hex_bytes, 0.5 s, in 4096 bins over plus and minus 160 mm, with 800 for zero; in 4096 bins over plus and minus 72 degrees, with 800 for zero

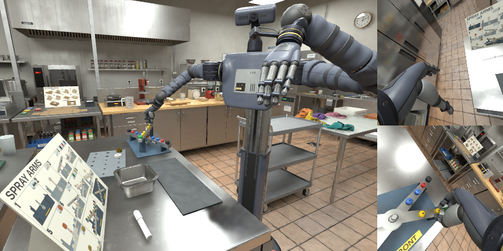R -271 360 1389, 0 100 0, -81 0 59, 3, tips 15 35 124, 16 60 125, 7 45 63, -10 43 56, -22 42 51. L 206 64 517, 0 100 0, 60 0 80, 96, tips 15 12 123, 21 -106 124, 4 -106 125, -13 -107 122, -28 -104 102. Base. Camera 1392, 0 26 97, 100 -1 0

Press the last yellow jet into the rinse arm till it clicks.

805800855800800800FFF81289F7B182874F7A9800800800800800800800800800800800800800800800000800800800800800800800800800800800800800800800800800800
